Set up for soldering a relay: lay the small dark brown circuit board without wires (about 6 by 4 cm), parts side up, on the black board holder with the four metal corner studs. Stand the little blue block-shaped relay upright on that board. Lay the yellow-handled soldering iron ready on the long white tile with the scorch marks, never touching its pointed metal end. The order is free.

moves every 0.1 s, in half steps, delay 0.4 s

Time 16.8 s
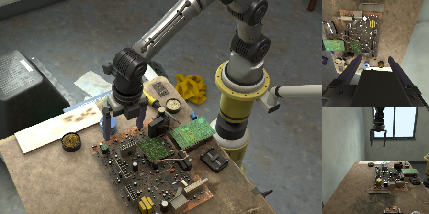C550 R483731419490599503413493451080e539651467

hold
R504504499499504498500
R510508500497508497500
R517516499495516497500
R524526498492526496500
R527532498488532495500
R526538500488534495500
R517540502486536496500
R505542506486536496500
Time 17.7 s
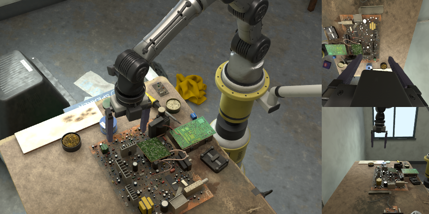C550 R485733418492600501409493460080e540651467

R492538512486534499500
R483536517486534499497
R477532522486536499500
R475526526486536501497
R476524530486534501500
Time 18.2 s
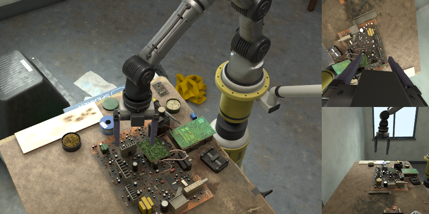C550 R489744419495599490400494492080e541650470

R476522530487534503496
R477520535487534503500
R479518538488534505497
R482518538487536506500
R482516538487536506497
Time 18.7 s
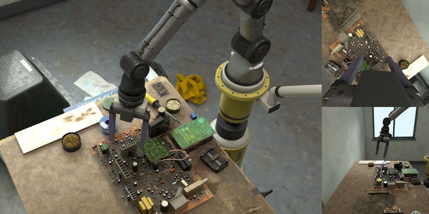C550 R483752426490597479404495526070e539651475

R482514541488534507500
R486514543489534509497
R489514543489534509500
R490514545489534509496
R493514545492534509500
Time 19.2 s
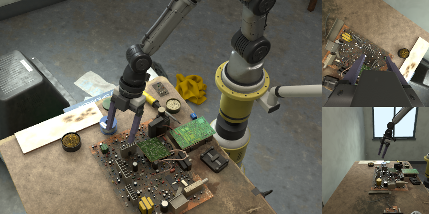C550 R478757436477593473418496557064e540650481

R497514547492536509497
R500514547492536512500
R500512547493534514500
R501512548495534512500
R504514549495534512500
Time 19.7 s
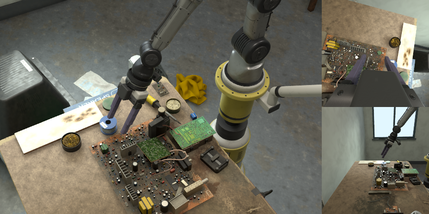C550 R475761448460588474441497581054e543650485

R507514549495536509500
R512512549498536507497
R515514553500536503500
R516514551500538500497
R518516550500538500500
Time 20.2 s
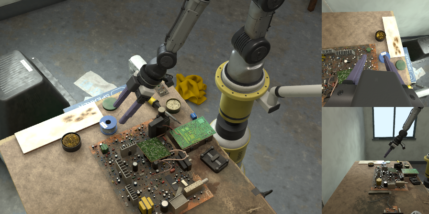C550 R476764461443581485471498596054e545651487

R519514549500538500500
R521514550500538500500
R522514549500538500500
R525516549500538500500
R525514546500536500500
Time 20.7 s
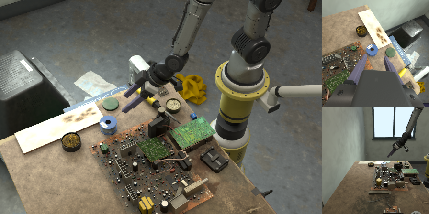C550 R480768475440580505506499600051e543650485

R527514545500536500500
R528514547500538500500
R528516547500538500500
R528518544500538500500
R527524540500536500500
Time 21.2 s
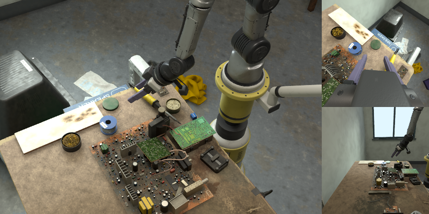C550 R486771489445580525541499591051e541652483

R524528535500530500500
R516526526500520500500
R509522514500510500500
R504514505
hold
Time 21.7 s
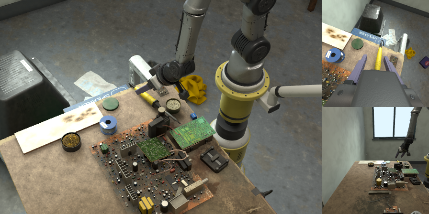C550 R494777500457580542569500572051e536655481

hold
R499502498
R499510498
R499520498
R499534498
R499546498
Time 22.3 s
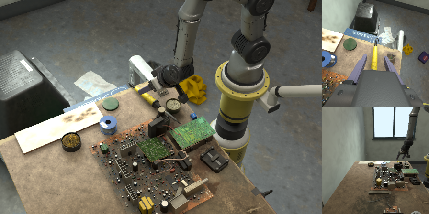C550 R496781503460580545574500567051e532659480

R500542497
R500532497
R499520498
R500510500
R500504500
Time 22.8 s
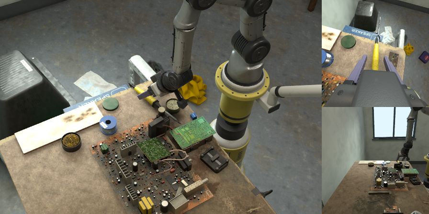C550 R496788503460580545574500567051e527665478

hold
hold
R500500500500498500460
R500500500500498500460
R500500500500500500460
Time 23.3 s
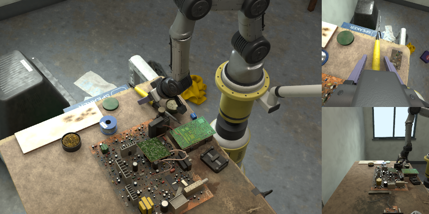C550 R495793502460580545574500567051e524670476

R500500500500500500465
hold
hold
hold
hold
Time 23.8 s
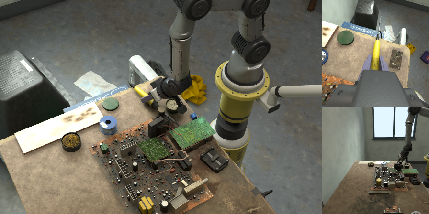C550 R495793502459580545574500568022e524670476

R500490500
R500474500
R500446500
R496420498500498500500
R476418493500484500500
R456432487500468500500
R435460481501462502500
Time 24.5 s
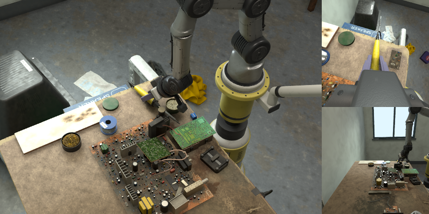C550 R496791502459580544573500568022e526668477

R417484475501462502500
R411496470500462500500
R412498469500462500500
R412498466500462500500
R415498463500462500500
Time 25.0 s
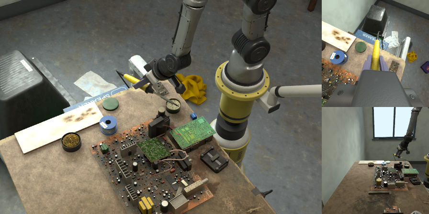C550 R487773500451580535559500581022e536653485

R417498462500460503500
R416500461500460503500
R419500458500462500500
R422498458500464500500
R438496466498470501500
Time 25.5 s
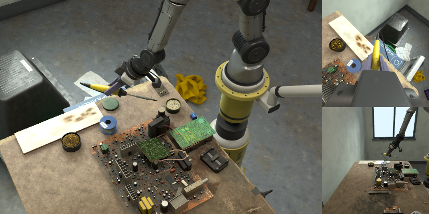C550 R463772491443580516527499596022e528656489

R458498475498478501500
R465496477498484501500
R467498478500484500500
R462498477500482500500
R456500472498478501500
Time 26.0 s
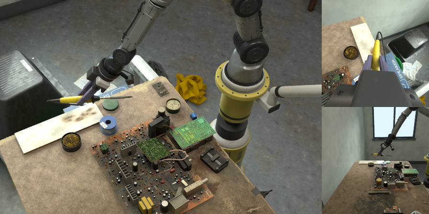C550 R442773481440580496493500600022e520663491

R448498465498474501500
R440502459498468501500
R433512454500464503500
R447530461500470503500
R468546477498480501500
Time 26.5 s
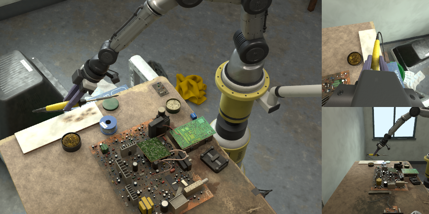C550 R432773474442580485475500597022e522675492

R487546490498490501500
R495530497
R499512498
hold
R500500500
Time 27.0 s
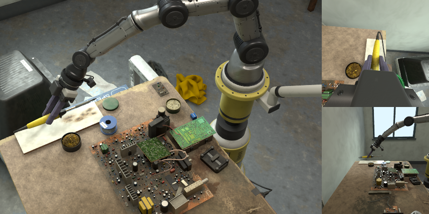C550 R418780465448580470450500587022e512692492

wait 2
R500502500
R498510501
R498520501
R500526500
R501526502
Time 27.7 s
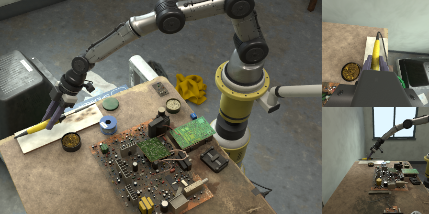C550 R418784464448580469449500586022e511695492

R501522502
R501516502
R500510500
R500506500
R500502500500500500521
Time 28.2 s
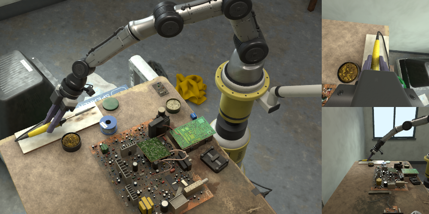C550 R417789464448580469449500586022e510699492

hold
hold
hold
hold
hold
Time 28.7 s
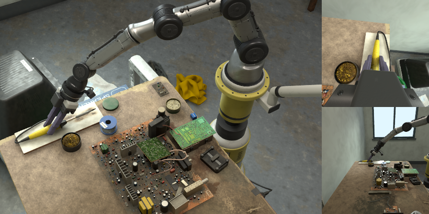C550 R417791464448580469449500586024e510701492

R500494500
R501482502
R511458507502500499500
R524442514
R549444527500500497500
R573458541502500496506
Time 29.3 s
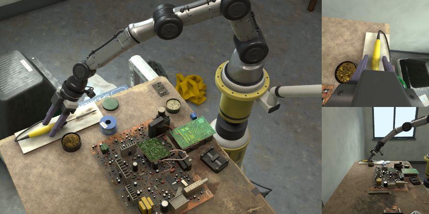C550 R417790465448580469449500586043e510701492

R586472548502500496500
R592486549502500496512e570456522
R593496550503500495500e561454520
R593500550503500495510e555454519
R593502550e552456519
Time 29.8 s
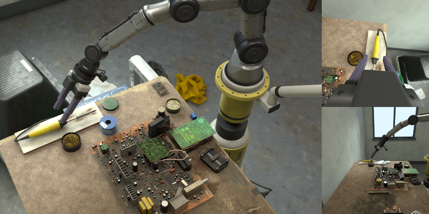C550 R430777472449581470449500586049e521688495

R594502552502498496510e552460519
R594502552503498495500e552464516
R593502550503500495500e553466514
R593502550503500495500e554472512
R592502551e553474511
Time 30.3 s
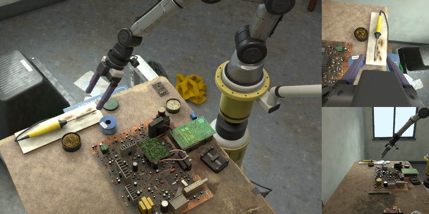C550 R456776485452583472449500586076e538676501

R593504553502500496500e552476509
R594504552503500495500
R593508550503500495500
R589514548503500495500e538492499
R574526540e514494507
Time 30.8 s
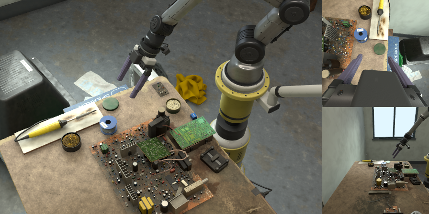C550 R481776499455585473449500586079e554668505

R555532529502500496500e493500514
R531530516e486504514
R511520507e486504511
R501510502
hold
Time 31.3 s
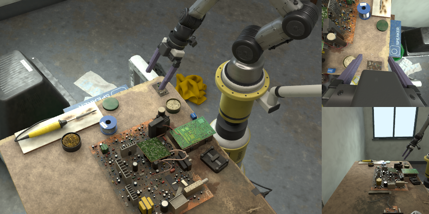C550 R504780511457587475449500586079e566665506

hold
hold
hold
hold
hold
hold
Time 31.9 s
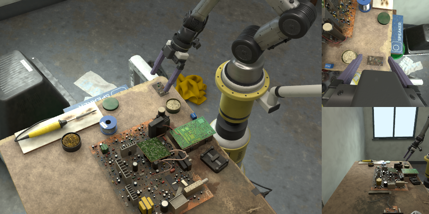C550 R506784513458588476449500586079e563666508

R498508501
R498518501e486508509
R500530500e480516514
R501538502e477522513
R501536502e480522514
R500528500e485518510
R500516500e489510506
R500508500e493504504
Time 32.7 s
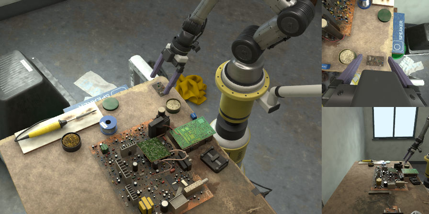C550 R506789513458588475449500586079e561669509

R500504500
hold
R500502500500500500460
R500502500502500499460
R500502500502500499460
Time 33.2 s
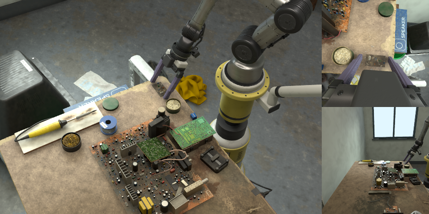C550 R506794513458587476449500586079e557673512

R500502500500500500460
R500502500500500500490
R500502500500500500490
R500502500500500500490
hold
hold
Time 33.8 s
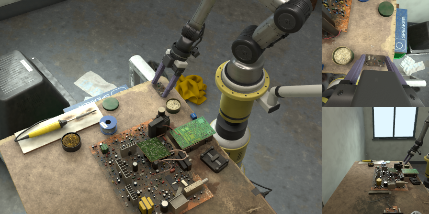C550 R506794513459588476449500586061e556672512

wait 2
R500494500
R500482500e500482500
R497454500e506458495
R496428495498498501500e517438489
R490412482498496501500e522430479
R481412464500496500500e522432474
R473432436499494498500
R473458414497494500500
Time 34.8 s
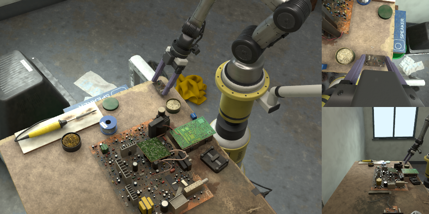C550 R506789513458588476449500586061e557668512

R484480399498494501500
R495494393498494501500
R509500391498494501500
R520500393497494500500
R533500395497494500500
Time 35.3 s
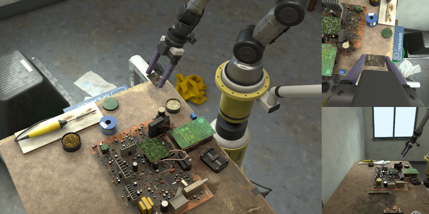C550 R501770500460588474446500584061e563653505

R544500399499494498500
R554500406499494498500
R564500411497494500500
R572502417498494501500
R580502424500494500500
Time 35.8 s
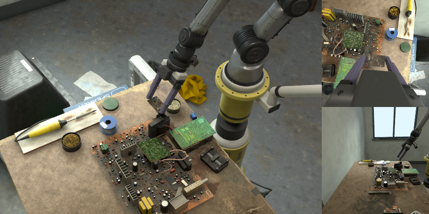C550 R504769471460588472442499581061e568654499

R590502436499494498500e512508511
R596506450499494498500e511514517
R599516465499492498500e506520516
R596530478e500526510
R571542488499496498500
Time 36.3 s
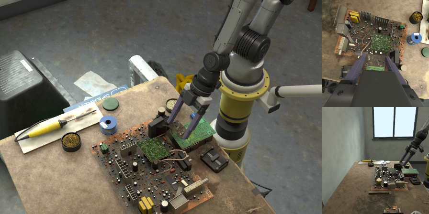C550 R522769448461587471438499578061e572655499

R540548495500496497500
R517538499
R507520499
R503508500
hold
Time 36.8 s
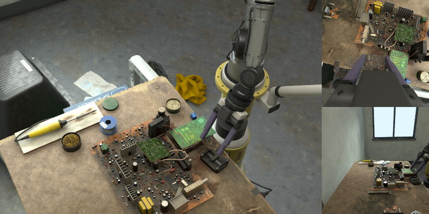C550 R546775440462587468434499575061e574661502

hold
R499506498
R499514498e499508486
R500522497e499512480
R500528497e499516480
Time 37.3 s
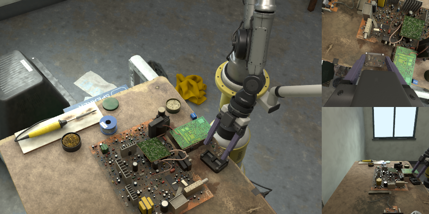C550 R548780439464588468433500575061e574665501

R500526497e499516483
R499520498e498512488
R499510498e499506493
R501506502e501502494
Re500500497
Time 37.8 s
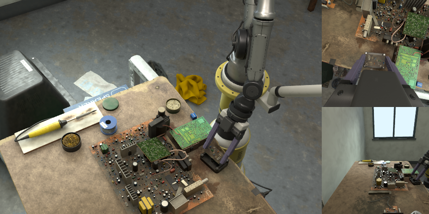C550 R548786439464588468434500575061e573668497

R500500500500500500514
hold
hold
hold
hold
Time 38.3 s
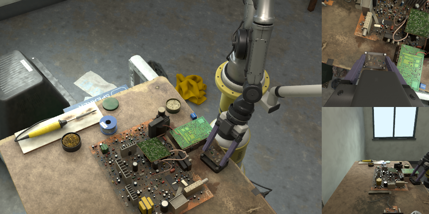C550 R548788439464588468434500575061e573670495

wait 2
R500494500
R498482501e499480498
R496460498498494501500e498462504
R489444493498484501500e498452517
R473446489498474501500e499462527
R457456486497468503493
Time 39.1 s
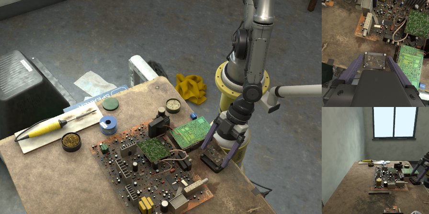C550 R548787439464588468433500575075e573669495

R445470493497464503500
R438484507497462503483
R441494523497464503500
R447498536497464503489
R457500548497464503500e514526501
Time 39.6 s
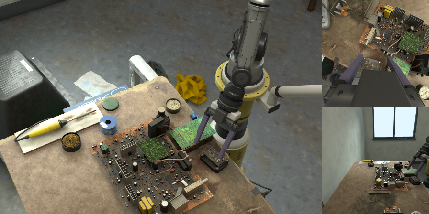C550 R541774436471586459419501559068e573660500

R466500556497464503489e497510487
R478500562497464503500e478496482
R489502566496462501500e464490485
R499500568496462501500e465494492
R510500569497464500500
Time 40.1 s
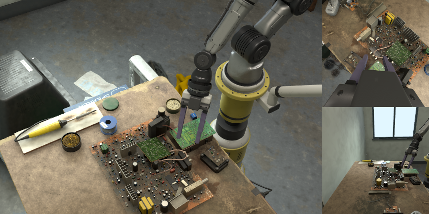C550 R527773445486584448404500527038e578666504

R519502567497464500500
R526504566497462500500e460492507
R532510564497462500500e455494511
R536520559499464498500
R531532550499466498500
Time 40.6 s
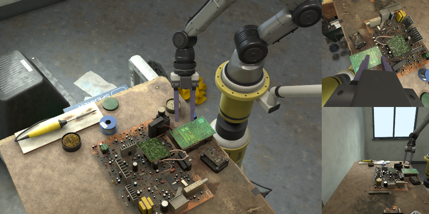C550 R526773464505582443400500492035e570665501

R525538539499472498500e452518517
R516534523500484500500e459510513
R506522508e472504507
R501512502e487502503
R500504500502500499500
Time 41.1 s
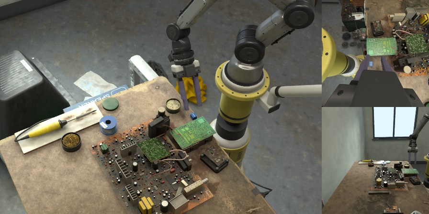C550 R535778479524580445409500459035e560666504

hold
hold
hold
hold
R499500498
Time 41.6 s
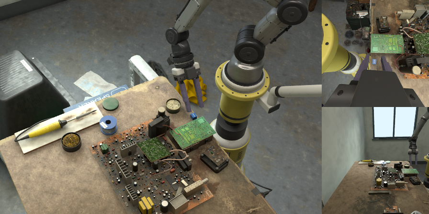C550 R536782481527580446411500455035e553668506

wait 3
R500506500
R500516500
R501528502e475514508
R501536502e462518511
R500534503e468518508
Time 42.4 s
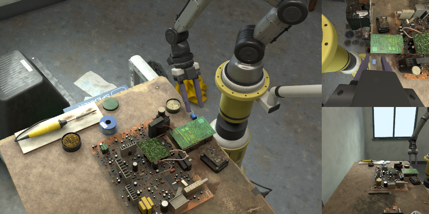C550 R536782481527580446411500455035e553668506

R500528503e481516505
R500518500e485510504
R500510500e487502503
hold
hold
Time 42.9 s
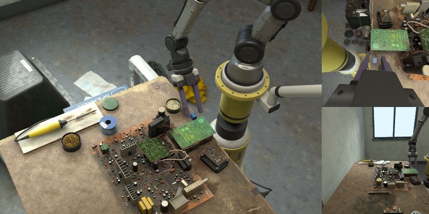C550 R536790482527580446411500455035e546672508

hold
R500500500500500500465
hold
hold
hold
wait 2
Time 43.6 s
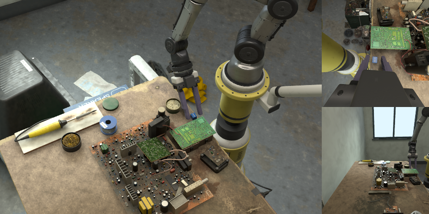C550 R536792482527580446411500455035e544673509

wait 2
R500492500
R502482499
R502460493500498500500
R506440485500494500500
R512436459500490500500
R522448430499488498500
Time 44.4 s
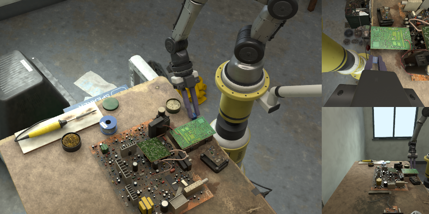C550 R536791482527580446411500455014e544673509

R528470412499486498500
R530488405497486500500
R529490403497486500500
R529484403497486500500
R526478403497486500500
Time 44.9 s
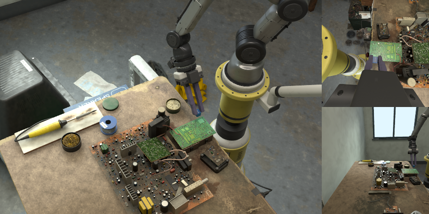C550 R539778473530581449414500449014e555663502

R524482410499486498500
R518504434499490498500
R511524460
R504526483497498500500
R501518494
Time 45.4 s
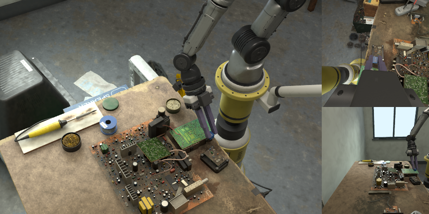C550 R547773447537580454422500438014e559661493

hold
hold
hold
R500508500
R500516500
